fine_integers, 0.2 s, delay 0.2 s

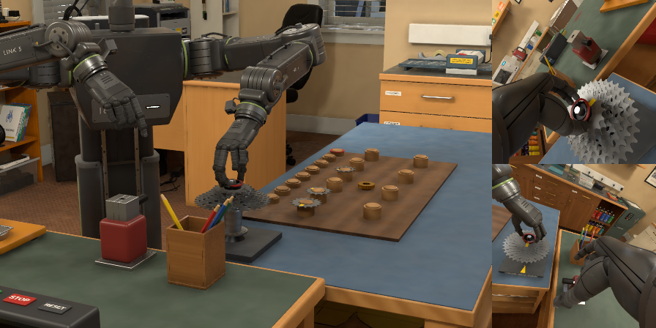R 573 -91 247, -11 27 -96, 92 39 0, 48, tips 12 -2 105, 12 80 105, 5 37 62, -8 34 55, -18 32 50. L 615 96 139, 11 1 -99, -56 83 -5, 37, tips 13 -14 105, 20 -64 106, 5 -63 105, -8 -34 53, -18 -33 48. Base. Camera 1987 -366 557, -91 32 -26, 34 94 -1
57296,-9092,24696,-15945,-24009,-2398,4791,1242,-208,10481,1245,8018,10527,528,3668,6206,-793,3354,5528,-1765,3249,4978,61457,9591,13880,-8954,29016,-297,3719,1272,-1385,10480,1952,-6385,10575,528,-6344,10485,-812,-3383,5260,-1830,-3276,4778,0,0,0

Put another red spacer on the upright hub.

57305,-9091,24701,-15945,-24008,-2406,4795,1200,-180,10475,1239,7958,10524,529,3669,6215,-794,3354,5539,-1743,3253,4916,61340,9602,13616,-8856,28736,-186,2227,1296,-1692,10460,1925,-6160,10552,530,-6381,10419,-817,-3387,5326,-1814,-3277,4773,-1,-3,-4
